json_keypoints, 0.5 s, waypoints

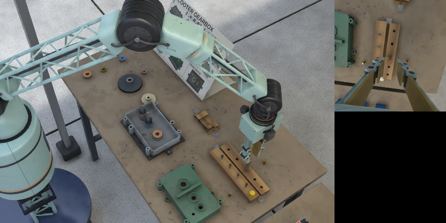R 748 -595 139, -1 0 -100, 100 0 -1, 36. Camera 6 -1146 1547, 33 50 -80, 84 -55 0
{"arm": {"points": [748.9, -595.3, 258.5, 720.0, -595.6, 138.7, 776.3, -595.3, 138.4]}}

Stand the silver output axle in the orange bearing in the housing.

{"arm": {"points": [748.1, -595.7, 218.6, 719.7, -596.7, 98.7, 776.0, -596.4, 98.6]}}
